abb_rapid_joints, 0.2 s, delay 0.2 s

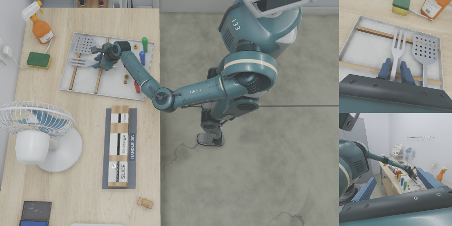R joints -6 45 53 127 -40 85 -49, 275 -286 1283, 28 96 -7, 93 -25 27, 110. L joints 63 19 -76 67 -150 60 60, 673 112 934, 65 2 -76, 5 -100 1, 28. Torso joints 487. Base. Camera 267 732 2235, 3 -32 -95, -99 -17 3
T_ROB_R: MoveAbsJ [-6.1,45.5,53.2,126.9,-40.3,85.5,-49.2], vmax, fine, tool0;
T_ROB_R: g_MoveTo 110.0;
T_ROB_L: MoveAbsJ [63.0,18.8,-75.9,67.2,-149.5,59.8,60.3], vmax, fine, tool0;
T_ROB_L: g_MoveTo 28.1;
Set_torso [487.1];
Set_base [0.0,0.0,0.0];

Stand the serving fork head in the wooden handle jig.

T_ROB_L: MoveAbsJ [62.0,18.3,-76.4,65.7,-150.6,58.0,60.3], vmax, fine, tool0;
Set_base [-0.1,-0.1,0.0];
